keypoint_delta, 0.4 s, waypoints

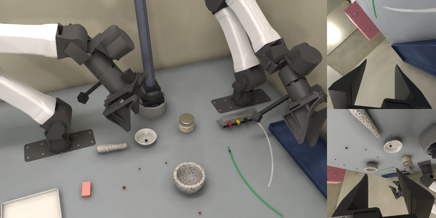R -83 593 613, 62 76 -22, 22 11 97, 75. L 361 602 546, 25 32 -91, 70 59 40, 75. Camera 711, 0 67 74, 100 -1 0

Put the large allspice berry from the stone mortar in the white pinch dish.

done
